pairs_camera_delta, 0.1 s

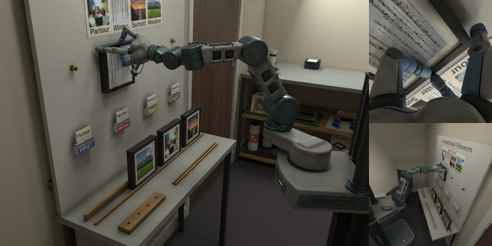R -264 -304 1327, -88 -27 39, 9 -90 -42, 5, tips 0 -11 128, 106 0 151, 0 13 129, -106 0 151. Camera 809, 1 -92 -38

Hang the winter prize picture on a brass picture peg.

position x=-1 y=+6 z=+3 grip=-5 thumb thumb_x=+0 thumb_y=+8 thumb_z=-8 index index_x=-7 index_y=+0 index_z=+4 middle middle_x=+0 middle_y=-15 middle_z=-18 ring ring_x=+6 ring_y=+0 ring_z=+3
